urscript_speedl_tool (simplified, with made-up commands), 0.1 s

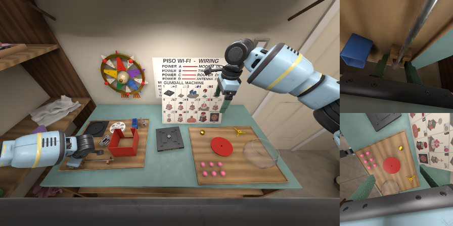R 228 323 410, 0 100 0, 11 0 99, 110. L -505 603 254, -64 77 -3, 4 0 -100, 42. Base. Head 0 44. Camera 629, 0 70 72, 100 0 0

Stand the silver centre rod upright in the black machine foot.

right: speedl(in_tool([0.000, 0.000, 0.000, 0.00, 0.00, 0.00]), a=5)
right: rq_move(0)
left: speedl(in_tool([0.000, 0.000, 0.000, 0.00, 0.00, 0.00]), a=5)
left: rq_move(251)
set_base([0.000, 0.000, 0.00])
set_head([0.00, 0.00])
